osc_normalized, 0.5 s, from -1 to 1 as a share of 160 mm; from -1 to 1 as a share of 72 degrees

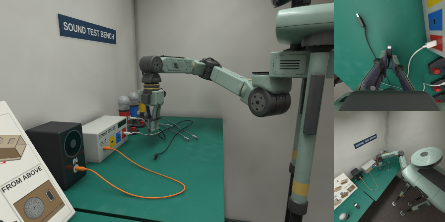R 640 158 889, 1 0 -100, 99 -13 0, 11. Base. Camera 169 897 1145, 47 -86 -22, -88 -48 -1

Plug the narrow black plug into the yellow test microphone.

[0.373, -0.776, 0.059, -0.002, -0.024, -0.317, 1.00, 0.000, 0.000, 0.000]
